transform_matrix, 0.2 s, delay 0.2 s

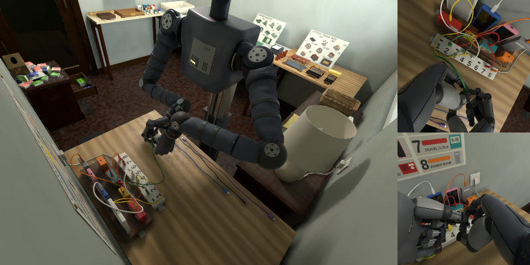R 412 31 197, 57 39 -72, 66 -74 12, 2, tips 18 34 106, 18 58 107, 7 45 62, -10 43 56, -22 42 51. L 412 38 213, -9 -81 -58, -51 -46 73, 0, tips 16 -35 124, 17 -54 126, 6 -44 65, -10 -41 58, -21 -40 52. Base. Camera 708 497 856, -56 -42 -72, -69 71 12
right matrix: 0.486 0.664 0.568 0.412 0.548 -0.738 0.394 0.031 0.681 0.119 -0.723 0.197; gripper: 0.002; thumb: 0.018 0.034 0.106; index: 0.018 0.058 0.107; middle: 0.007 0.045 0.062; ring: -0.010 0.043 0.056; little: -0.022 0.042 0.051
left matrix: 0.855 -0.510 -0.092 0.412 -0.362 -0.460 -0.811 0.038 0.371 0.727 -0.578 0.213; gripper: 0.000; thumb: 0.016 -0.035 0.124; index: 0.017 -0.054 0.126; middle: 0.006 -0.044 0.065; ring: -0.010 -0.041 0.058; little: -0.021 -0.040 0.052
base: 0.000 0.000 0.000

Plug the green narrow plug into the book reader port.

right matrix: 0.486 0.665 0.568 0.413 0.548 -0.738 0.394 0.031 0.681 0.120 -0.723 0.197; gripper: 0.010; thumb: 0.018 0.028 0.107; index: 0.018 0.063 0.107; ring: -0.010 0.041 0.056; little: -0.021 0.042 0.050
left thumb: 0.016 -0.045 0.120; index: 0.018 -0.043 0.121; middle: 0.006 -0.045 0.063; ring: -0.011 -0.042 0.056; little: -0.021 -0.041 0.051
